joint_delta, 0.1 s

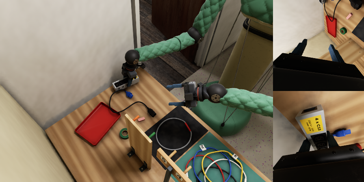R joints 8 9 17 93 6 -89 4, 710 -509 39, 24 -9 -97, 36 93 0, 50. L joints 52 30 -78 103 -148 20 -104, 766 -149 288, 46 -83 -33, 43 53 -73, 75. Torso joints 914. Camera 1287 131 1170, -41 -40 -82, -65 76 -4

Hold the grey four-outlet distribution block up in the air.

R513499503535497451515490 L501492499491500499499500
